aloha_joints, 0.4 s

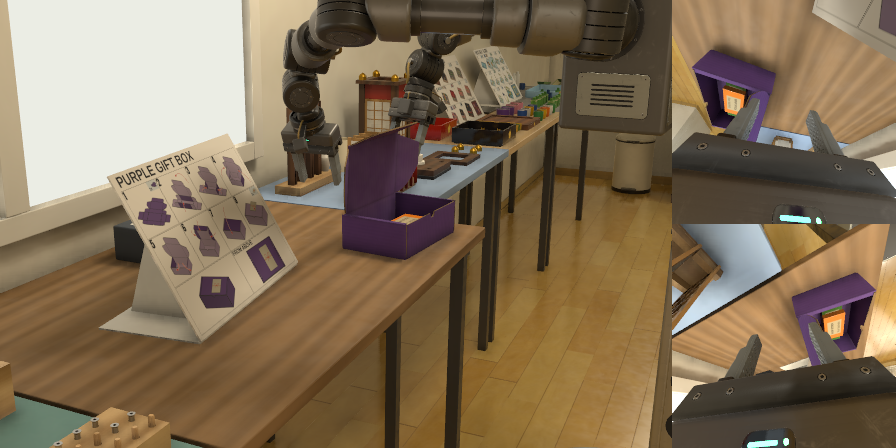R joints 96 33 -115 84 -47 17 67, 609 -197 171, 7 40 -91, -98 18 0, 67. L joints 96 28 -115 80 -47 20 64, 621 174 172, 5 -40 -92, 99 11 0, 67. Torso joints 769. Base. Camera -255 1600 546, 49 -83 -27, -86 -51 0
[1.668, 0.495, -2.015, 1.390, -0.819, 0.354, 1.115, 0.60, 1.669, 0.573, -2.006, 1.473, -0.815, 0.302, 1.166, 0.61, 0.769, 0.000, 0.000, 0.000]

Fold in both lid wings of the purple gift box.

[1.608, 0.588, -1.944, 1.520, -0.722, 0.311, 1.134, 0.60, 1.615, 0.659, -1.957, 1.598, -0.699, 0.263, 1.183, 0.61, 0.768, 0.000, 0.000, 0.000]
